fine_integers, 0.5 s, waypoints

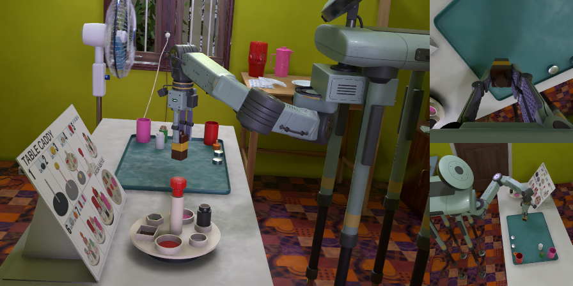R 628 -18 944, 0 -1 -100, -52 -86 1, 37. Base. Camera 606 1415 1401, -6 -95 -31, -100 4 7
62825,-1752,94368,30180,-8422,-37,3728,0,0,0

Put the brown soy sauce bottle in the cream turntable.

65370,10249,95007,30608,-6917,1,2777,-4,-7,1
